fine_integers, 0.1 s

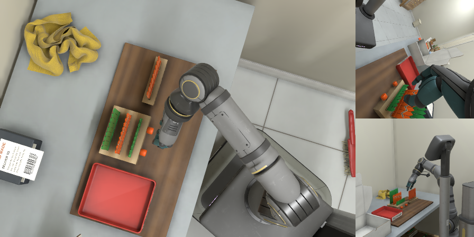R 412 68 164, 33 15 -93, -41 91 0, 17, tips 13 19 104, 13 60 106, 5 37 62. Camera 334 93 1268, 6 -7 -100, -76 -65 0
41239,6781,16426,-5811,27182,1103,1717,1287,1862,10407,1257,6017,10577,525,3661,6230

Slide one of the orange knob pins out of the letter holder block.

41264,6754,14103,-5812,27184,1102,1754,1222,1772,10446,1241,6003,10576,538,3654,6224
